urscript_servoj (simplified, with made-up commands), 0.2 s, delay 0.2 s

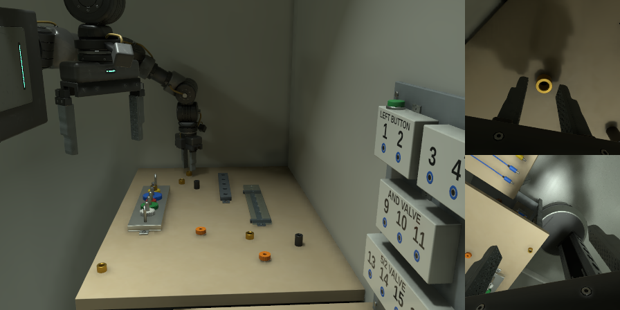R joints 131 33 -113 128 -70 27 -141, 418 -223 356, 0 0 -100, -59 -80 0, 110. L joints 79 71 -115 65 -56 11 -47, 404 685 35, 0 0 -100, 70 -71 0, 37. Torso joints 837. Base. Camera 654 -881 517, -5 96 -27, 100 6 0
right: servoj([2.2883, 0.5798, -1.9754, 2.2286, -1.2184, 0.4763, -2.4655])
right: rq_move(0)
left: servoj([1.3840, 1.2424, -2.0085, 1.1403, -0.9799, 0.1845, -0.8247])
left: rq_move(170)
set_torso([0.837])
set_base([0.000, 0.000, 0.0000])

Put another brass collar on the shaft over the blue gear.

left: servoj([1.3258, 1.2159, -2.0067, 1.1140, -0.9263, 0.1947, -0.8096])
